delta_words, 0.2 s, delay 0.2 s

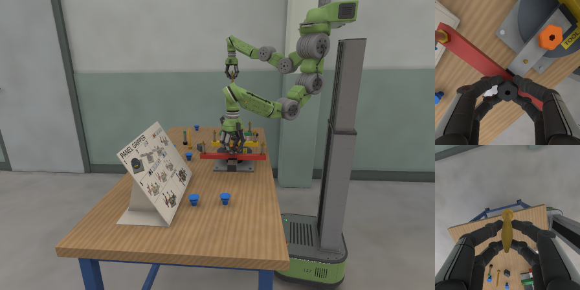R 103 203 2102, 0 100 0, 95 0 -32, 11, tips 19 -13 147, 18 14 147, -18 7 144, -18 -6 144. L 60 431 1161, 0 100 0, 84 0 54, 16, tips 19 16 146, 18 -16 146, -18 -15 146, -18 16 146. Base. Camera 572, -1 33 94, 100 2 0

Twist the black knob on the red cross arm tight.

R right 0 close 11t500510496i501486494m500494497r500506497 L right 0 cw 57 close 16t500485494i500525488m500523489r500476488 B500500500
